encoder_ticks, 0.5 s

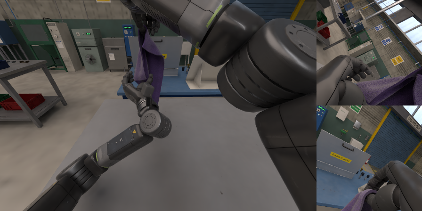R joints 132 -9 -79 43 47 -85 67, 664 49 474, 54 -4 -84, 80 -28 53, 0, tips 14 44 123, 17 58 125, 4 55 124, -13 52 122, -27 54 109. L joints 67 8 -54 108 -46 -97 150, 594 70 335, 94 -20 26, -21 -98 0, 67, tips 15 -6 124, 21 -88 125, 4 -88 125, -12 -88 122, -28 -90 109. Torso joints 191. Base. Head 0 26. Camera 164 1 492, 82 0 -57, 0 -100 0
3548,1945,1147,2541,2578,1086,2806,0,14,44,123,17,58,125,4,55,124,-13,52,122,-27,54,109,2809,2135,1435,3282,1519,947,3757,67,15,-6,124,21,-88,125,4,-88,125,-12,-88,122,-28,-90,109,191,0,0,2048,2047,2343

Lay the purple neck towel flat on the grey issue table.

3547,1945,1146,2542,2578,1085,2806,0,20,73,107,19,39,117,5,48,121,-13,52,122,-27,54,110,2824,2133,1438,3226,1534,981,3789,63,15,-8,124,21,-86,125,4,-86,125,-12,-88,122,-28,-89,109,191,0,0,2048,2047,2343
